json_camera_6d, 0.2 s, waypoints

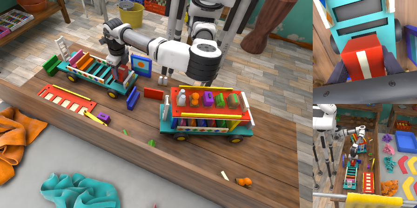R -173 -152 825, -7 57 82, 39 -74 54, 57. Base. Camera 721, 6 -57 -82
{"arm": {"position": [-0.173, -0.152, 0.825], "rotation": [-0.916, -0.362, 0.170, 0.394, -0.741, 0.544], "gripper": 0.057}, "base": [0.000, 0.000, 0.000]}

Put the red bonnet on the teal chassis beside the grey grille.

{"arm": {"position": [-0.172, -0.150, 0.828], "rotation": [-0.916, -0.362, 0.170, 0.394, -0.741, 0.544], "gripper": 0.047}, "base": [0.000, 0.000, 0.000]}
